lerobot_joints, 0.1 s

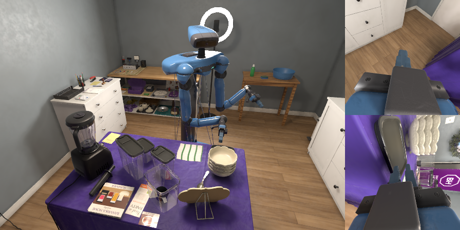R joints -41 -2 109 -73 -98 -15, 463 -159 57, 58 -75 -31, 19 -24 95, 17. L joints 60 0 132 54 -94 -43, 424 446 153, 87 -11 -48, -13 -99 0, 0. Torso joints 533. Base. Camera 1244 -1192 1017, -70 50 -50, 59 80 -2
{"right_j1.pos": -41.5, "right_j2.pos": -2.3, "right_j3.pos": 108.6, "right_j4.pos": -73.4, "right_j5.pos": -98.3, "right_j6.pos": -14.6, "right_grip.pos": 18, "left_j1.pos": 59.6, "left_j2.pos": -0.2, "left_j3.pos": 132.5, "left_j4.pos": 54.0, "left_j5.pos": -93.8, "left_j6.pos": -43.0, "left_grip.pos": 0, "t1.pos": 533.2, "forward.pos": 0.0, "left.pos": 0.0, "turn_left.pos": 0.0}

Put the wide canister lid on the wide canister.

{"right_j1.pos": -44.7, "right_j2.pos": -0.4, "right_j3.pos": 103.8, "right_j4.pos": -73.4, "right_j5.pos": -98.9, "right_j6.pos": -11.4, "right_grip.pos": 18, "left_j1.pos": 59.6, "left_j2.pos": -0.2, "left_j3.pos": 132.5, "left_j4.pos": 54.1, "left_j5.pos": -93.8, "left_j6.pos": -43.1, "left_grip.pos": 0, "t1.pos": 533.2, "forward.pos": -0.1, "left.pos": 0.0, "turn_left.pos": 0.0}
